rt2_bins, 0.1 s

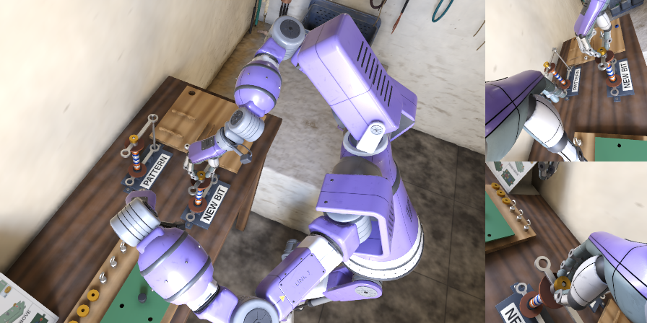R 439 97 202, 0 0 -100, 91 41 0, 17, tips 15 28 124, 24 60 125, 7 61 125, -10 43 55. L 479 326 267, 0 0 -100, -47 88 0, 96, tips 15 12 123, 21 -106 124, 4 -106 125, -13 -107 122. Base. Camera 213 745 1156, 11 -61 -78, -93 -34 13

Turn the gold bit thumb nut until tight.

0 128 128 128 128 128 88 249 128 128 128 128 128 128 128 128 128 128 128 128 128 128 128 128 128 128 0 128 128 128 128 128 128 128 128 128 128 128 128 128 128 128
